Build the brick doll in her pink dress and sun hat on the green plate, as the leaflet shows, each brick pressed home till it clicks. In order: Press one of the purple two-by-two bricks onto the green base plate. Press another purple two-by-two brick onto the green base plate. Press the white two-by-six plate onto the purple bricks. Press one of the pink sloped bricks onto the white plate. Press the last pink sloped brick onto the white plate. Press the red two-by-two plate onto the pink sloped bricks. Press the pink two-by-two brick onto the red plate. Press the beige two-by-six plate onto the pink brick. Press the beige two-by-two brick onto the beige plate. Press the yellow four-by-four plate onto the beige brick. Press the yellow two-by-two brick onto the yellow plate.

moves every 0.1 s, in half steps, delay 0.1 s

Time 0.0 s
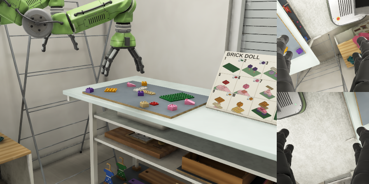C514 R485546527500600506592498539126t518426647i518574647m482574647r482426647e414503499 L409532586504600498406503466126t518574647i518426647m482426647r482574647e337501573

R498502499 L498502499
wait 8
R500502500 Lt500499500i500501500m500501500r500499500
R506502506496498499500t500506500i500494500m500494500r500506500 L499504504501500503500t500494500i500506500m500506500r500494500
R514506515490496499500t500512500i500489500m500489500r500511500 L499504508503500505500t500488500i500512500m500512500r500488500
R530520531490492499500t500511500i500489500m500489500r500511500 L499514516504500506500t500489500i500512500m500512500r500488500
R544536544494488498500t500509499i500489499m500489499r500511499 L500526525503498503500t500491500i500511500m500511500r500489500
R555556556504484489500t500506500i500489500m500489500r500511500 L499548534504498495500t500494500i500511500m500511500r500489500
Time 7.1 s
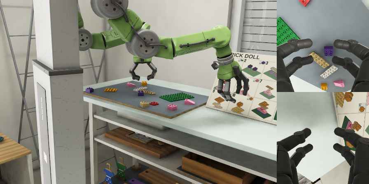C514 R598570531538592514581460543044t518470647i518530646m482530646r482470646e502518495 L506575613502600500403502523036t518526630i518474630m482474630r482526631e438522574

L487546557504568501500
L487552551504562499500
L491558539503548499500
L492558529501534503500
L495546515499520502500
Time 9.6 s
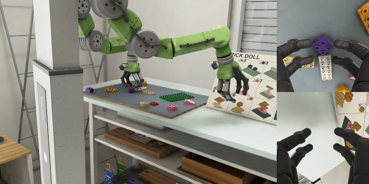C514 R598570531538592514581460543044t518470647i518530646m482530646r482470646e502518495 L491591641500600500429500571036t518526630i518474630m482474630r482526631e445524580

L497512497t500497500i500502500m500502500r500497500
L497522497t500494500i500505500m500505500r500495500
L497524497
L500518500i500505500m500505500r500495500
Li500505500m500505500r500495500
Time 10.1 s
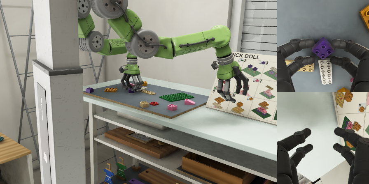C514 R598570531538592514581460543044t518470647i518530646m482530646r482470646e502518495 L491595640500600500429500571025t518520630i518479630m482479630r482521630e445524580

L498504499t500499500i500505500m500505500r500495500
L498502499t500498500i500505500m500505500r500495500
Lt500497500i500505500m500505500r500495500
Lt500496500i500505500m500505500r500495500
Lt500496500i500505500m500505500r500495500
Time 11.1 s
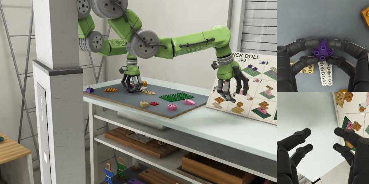C514 R598570531538592514581460543044t518470647i518530646m482530646r482470646e502518495 L491595641500600500429500571012t518515631i518487631m482487631r482514631e445524580

L508474496508498494500i500513493m500513493
L525454487518492483500m500512493
L547442480526486473500
L573450472521480469500m500513493r500486492
L592466464513476468500t500492495i500514492m500514492r500485491
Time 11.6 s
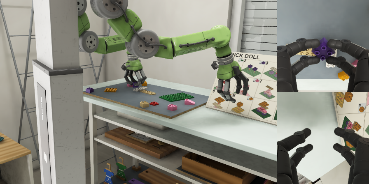C514 R598570530538592514581460543044t518470647i518530646m482530646r482470646e502518495 L504583637517597518422503562012t519515630i518487631m482487631r482514631e438524572

L603486457504474468500
L605498451498472470500
L603504444486472478500
L599504438478472490500
L596508435472472509500
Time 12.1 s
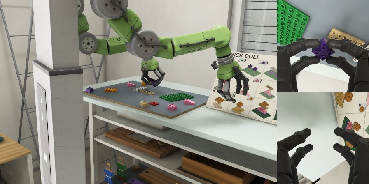C514 R598570531538592514581460543044t518470647i518530646m482530646r482470646e502518495 L528582625529594518412520543012t519515630i518487631m482487631r482514631e442526577

L589518437470474528500
L573530444473478535500
L553540456480484535500
L528536473487492525500
L510524489494496513500
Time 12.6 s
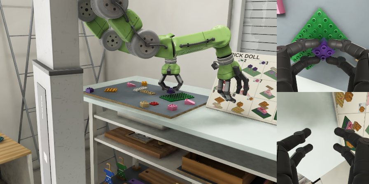C514 R598570531537592514581460543044t518470647i518530646m482530646r482470646e502518495 L544589612502600502403501524012t519515630i518487631m482487631r482514631e470522586

L499512497
hold
hold
hold
hold
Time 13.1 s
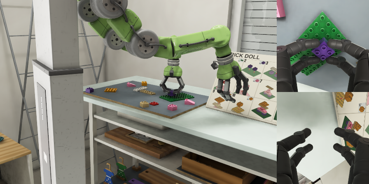C514 R598570530538592514581460543044t518470647i518530646m482530646r482470646e502518495 L544591612500600501403500523012t519515630i518487631m482487631r482514631e471521587

hold
L500502500
L500502500
hold
hold
L500508500499496502500
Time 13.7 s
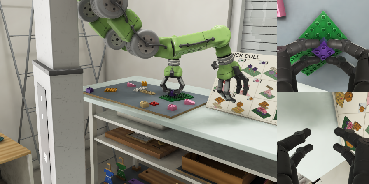C514 R598570530538592514581460543044t518470647i518530646m482530646r482470646e502518495 L545591612500600501403500523012t519515630i518487631m482487631r482514631e472521587

L500512500499490502500
L500512500
L498510499
L499506497
hold
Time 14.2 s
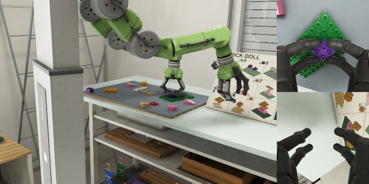C514 R598570531538592514581460543044t518470647i518530646m482530646r482470646e502518495 L545593612499600500402499519012t519515630i518487631m482487631r482514631e473521587

hold
L502502501
L501502503
L499504504
L495504503
L492504499t500493496
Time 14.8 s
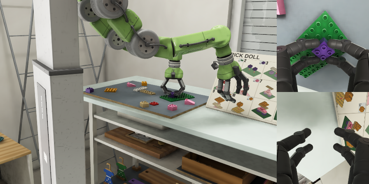C514 R598570530538592514581460543044t518470647i518530646m482530646r482470646e502518495 L545593612499600500402499519012t519515630i518487631m482487631r482514631e473521587

L494504498
L499504497
L501506498
L501508498
L500512500
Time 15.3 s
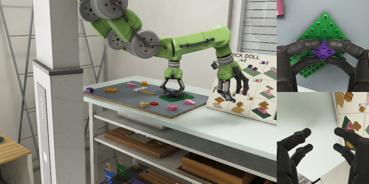C514 R598570531538592514581460543044t518470647i518530646m482530646r482470646e502518495 L545593612499600500402499519011t519515630i518487631m482488631r482514631e473521587

L500518500
L500520500
L498522499
L498526499
L496528499499500502500
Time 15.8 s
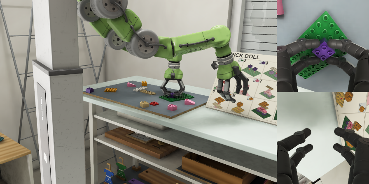C514 R598570530538592514581460543044t518470647i518530646m482530646r482470646e502518495 L545594612500600501402500519012t519515630i518487630m482488630r482515630e473521587

hold
hold
L498514499t500494497i500510496m500509496r500488495
L498504499498500499500t500498499i500504499m500503499r500495499
L498502499t500501500i500499500m500499500r500499500
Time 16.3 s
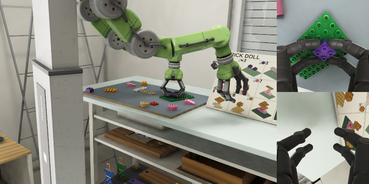C514 R598570530538592514581460543044t518470647i518530646m482530646r482470646e502519495 L545594612499600501402499519012t519515630i518488629m482489629r482515630e473522587

Lt500502500r500501500
Lt500503500i500498500m500497500r500502500
L498500499t500503500i500497500m500497500r500503500
L498488499501500498500t500505500i500493500m500492500r500506500
L496472505501500496500t500510501i500487501m500487501r500511500
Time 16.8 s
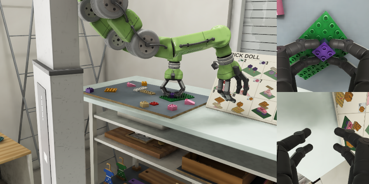C514 R598570530538592514581460543044t518470647i518530646m482530646r482470646e502518495 L545593612500600500402500519019t519519630i518484629m482485629r482518630e472522587

L486452523503498491500t499511500i500486501m500486501r500512500
Re502500501 L473440544508496484500t499508500m500489501e451496496
L454448569511494479500
L436464590515492475500
L422486600516490476500
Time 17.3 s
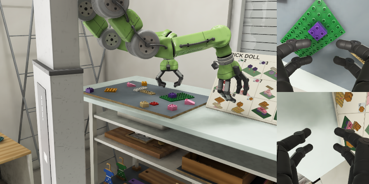C514 R598570530537592514581460543044t518470647i518530646m482530646r482470646e502519495 L539581623513599506402512516043t518530630i518471630m482471630r482530630e459523585

L418496601520488477500
L414504592521488482500
L411504582522488486500
L409504569516486495500
L406504559512486502500
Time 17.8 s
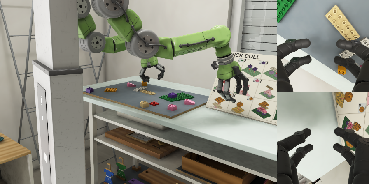C514 R598570531538592514581460543044t518470647i518530646m482530646r482470646e502519495 L517580647528593524404526510044t518530630i518471630m482470630r482530630e444525578

L405504550507488504500
L404504542504488508500
L401504530498486512500
L398502521490486516500
L396504509484488516500
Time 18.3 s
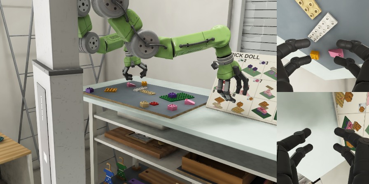C514 R598570531538592514581460543044t518470647i518530646m482530646r482470646e502519495 L490580658518595527402519498044t518530630i518471630m482470630r482530630e441525574

L395504499482488517500
L391504487477488518500
L387502479473488516500
L384504468470488513500
L382506456471488511500
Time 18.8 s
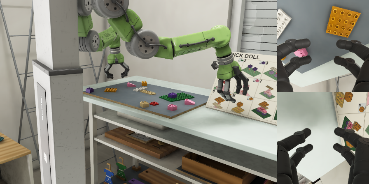C514 R598570531538592514581460543044t518470647i518530646m482530646r482470646e502519495 L461580654504600509401505485044t518530630i518471630m482470630r482530630e442523573

L383518446480490508500
L387530441490490505500
L407546444497492503500
L429554455499494502500
L459546471499496502500
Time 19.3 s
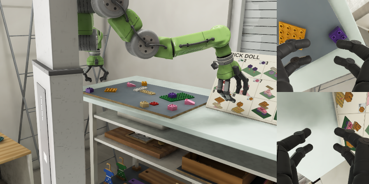C514 R598570531538592514581460543044t518470647i518530646m482530646r482470646e502519495 L437587641501600500402501478044t518530630i518471630m482470630r482530630e444522564

L481530487
L495516496
hold
hold
L498502499
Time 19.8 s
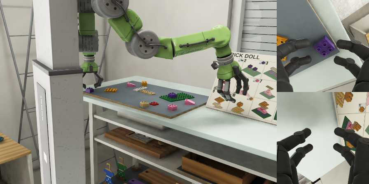C514 R598570531538592514581460543044t518470647i518530646m482530646r482470646e502519495 L434592639501600500403500477044t518530630i518471630m482470630r482530630e445523563

hold
hold
L498502499
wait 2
L496512499500502500500t500495500i500502500m500503500r500498500
L494520498500504500500t500493500i500505500m500505500r500495500
L496520501
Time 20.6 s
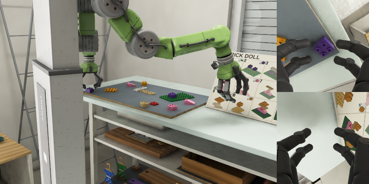C514 R598570531538592514581460543044t518470647i518530646m482530646r482470646e502519495 L433594639500600500402500478038t518526630i518472630m482472630r482529630e445523564

L498516499i500505500m500505500r500495500
L498512499i500505500m500505500r500495500
Lt500499500i500505500m500505500r500495500
Lt500498500i500505500m500505500r500495500
Lt500497500i500505500m500505500r500495500
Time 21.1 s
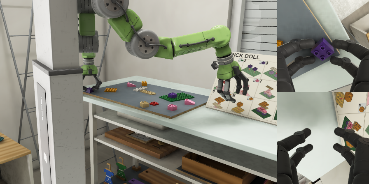C514 R598570531538592514581460543044t518470647i518530646m482530646r482470646e502519495 L433596639500600500402500478026t518522630i518480630m482480630r482520630e445523564

Lt500497500i500505500m500505500r500496500
Lt500497500i500504500m500505500r500495500
Lt500496500i500505500m500505500r500496500
Lt500496500i500504500m500505500r500496500
Lt500496500i500505500m500505500r500495500
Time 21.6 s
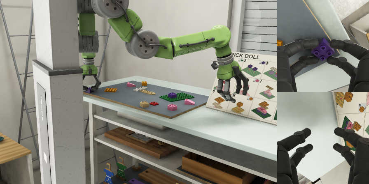C514 R598570531538592514581460543044t518470647i518530646m482530646r482470646e502519495 L433596639500600500402500478015t518517630i518486630m482486630r482515630e445523564

Lt500496500i500505500m500505500
Lt500496500i500499500m500499500r500501500
Lt500498498i500505497m500505497r500495497
Lt500495496i500509494m500510494r500490494
L500500500i500511494m500511494
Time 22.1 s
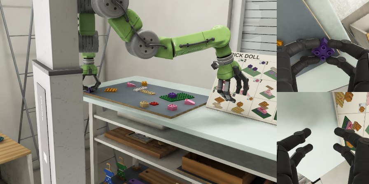C514 R598570531538592514581460543044t518470647i518530646m482530646r482470646e502519495 L433596639500600500402500478012t518516630i518487630m482488631r482514631e445523564

L503488503i500510495
L508474509
L527452526502504501500
L551438544502506501500r500489494
L576442562504508499500t500494497i500511494m500511494r500488494
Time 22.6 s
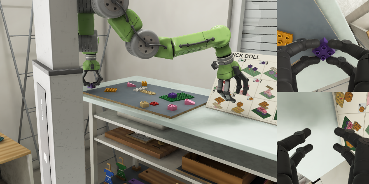C514 R598570530538592514581460543044t518470647i518530646m482530646r482470646e502519495 L438586644500600501402500481012t518516630i518487630m482488631r482514631e443522567

L597458568509508497500t500493496i500512493m500512493r500487493
L607478563520510496500t500492495i500514492m500514492r500486492
L612494555528512492500
L612502538530512487500
L612502525528512484500
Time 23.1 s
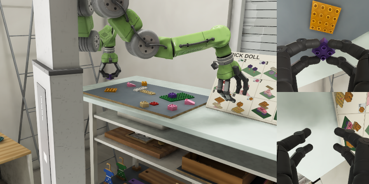C514 R598570531538592514581460543044t518470647i518530646m482530646r482470646e502519495 L466580660504598517401506490012t518516630i518487630m482488631r482514631e442524575

L612502512525512483500
L611504503521512482500
L610504493515512482500
L611502483510512484500
L611502472504512489500
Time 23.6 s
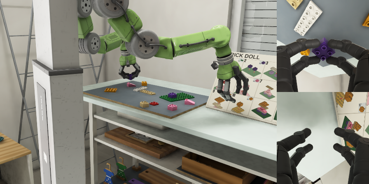C514 R598570531538592514581460543044t518470647i518530646m482530646r482470646e502519495 L498580660520593532402520503012t518516630i518487630m482488631r482514631e442526576

L609502463499514489500
L606504453495514490500
L605502445492514493500
L607502439487512500500
L607502433484512505500
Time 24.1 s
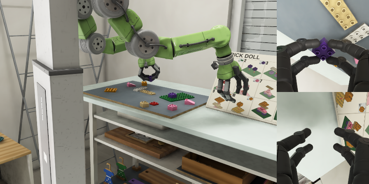C514 R598570531538592514581460543044t518470647i518530646m482530646r482470646e502519495 L524580648526593524404524512012t518516630i518487630m482488631r482514631e449526583

L607502426481512513500
L605504421479512518500
L601512420480512523500
L592526419482512523500
L575540432484508524500
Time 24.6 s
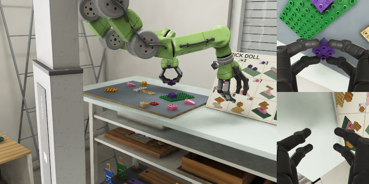C514 R598570531538592514581460543044t518470647i518530646m482530646r482470646e502519495 L550583628511599507402510519012t518516630i518487630m482488631r482514631e473520591

L553548448487506521500
L529540470491504514500
L511526487
L501512498
L498506499500500500500
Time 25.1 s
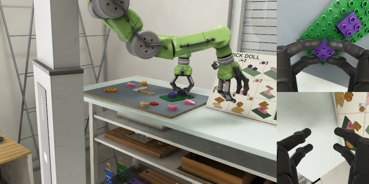C514 R598570530538592514581460543044t518470647i518530646m482530646r482470646e502519495 L558591620500600500402500522012t518516630i518487630m482488631r482514631e487514594

L497502501
hold
hold
hold
hold
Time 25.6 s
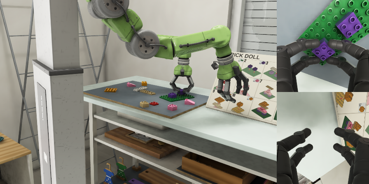C514 R598570531538592514581460543044t518470647i518530646m482530646r482470646e502519495 L558591620500600500402500522012t518516630i518487630m482488631r482514631e487514594

L500502500
hold
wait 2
L500506500500496500500
L500510500498494499500
L500512500
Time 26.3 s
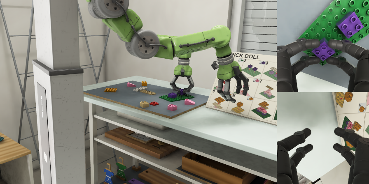C514 R598570530538592514581460543044t518470647i518530646m482530646r482470646e502519495 L558592620500600500402500520012t518516630i518487630m482488631r482514631e488514594

L498510499
hold
L499504497
L501502498
L502502501
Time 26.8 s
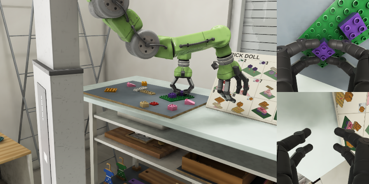C514 R598570531538592514581460543044t518470647i518530646m482530646r482470646e502519495 L559593620500600499402500519012t518516630i518487630m482488631r482514631e488514594

L499502502
L497502503
L495502503
L494502500
L497502497
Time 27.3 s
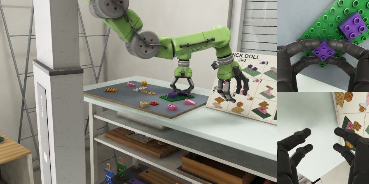C514 R598570530538592514581460543044t518470647i518530646m482530646r482470646e502519495 L558593621500600499402500519012t518516630i518487630m482488631r482514631e488514594

L501504498
hold
L500508500
L500512500
L498516499
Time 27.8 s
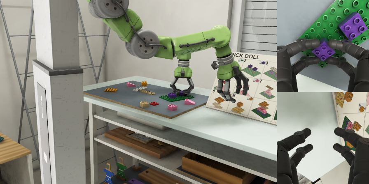C514 R598570530538592514581460543044t518470647i518530646m482530646r482470646e502519495 L558593620500600499402500519012t518516630i518487630m482488631r482515630e488514594

L498520499
L498522499
L498524499
L498528499
hold
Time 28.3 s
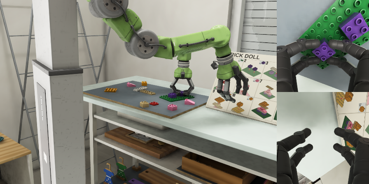C514 R597570530538592514581460543044t518470647i518530646m482530646r482470646e502519495 L559594620501600499402501519013t518517629i518488629m482489629r482515630e489513595

hold
L496514499500500500500t500493498i500510496m500509496r500488496
L498502499t500498499i500504499m500503499r500496499
L498502499t500501500i500499500m500499500r500501500
L498502499t500502500
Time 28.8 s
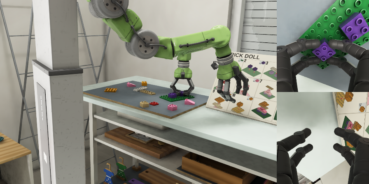C514 R598570531537592514581460543044t518470647i518530646m482530646r482470646e502519495 L559594620500600499402501519013t518517630i518488629m482489630r482516630e488514594

Lt500503500i500498500m500498500r500502500
L498498499t500503500i500497500m500497500r500503500
L498486499t500506500i500492500m500492500r500506500
L497472501501500498500t500510501i500487501m500486501r500511501
L492456504502498494500t500513503i500482503m500482503r500516504
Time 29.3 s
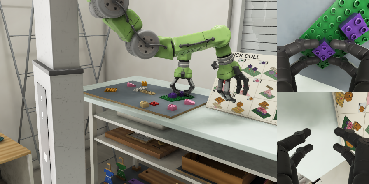C514 R598570530538592514581460543044t518470647i518530646m482530646r482470646e502519495 L559592620501600500402501519023t518522630i518483629m482483629r482520630e487514594

L484444509504492487500t500514509i500481511m500480511r500515510
L464454520510482472500t500517516i500481516m500481516r500516515
L442472535516470459500t500516513i500481513m500480513r500518512
L416490550515456454500t500517507i500484507m500483507r500519507
L401498562511448460500t500516501i500482502m500482502r500520502
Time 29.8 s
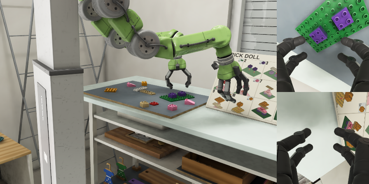C514 R598570530537592514581460543044t518470647i518530646m482530646r482470646e502519495 L551581626523597510403522504077t518546646i518453646m482453646r482546646e462524586

L397504569505444472500t500517500i500483500m500483500r500518500
L398504571497442484500t500512500
L400504572491442495500
L400504572486442504500
L404506571478444516500i500499500
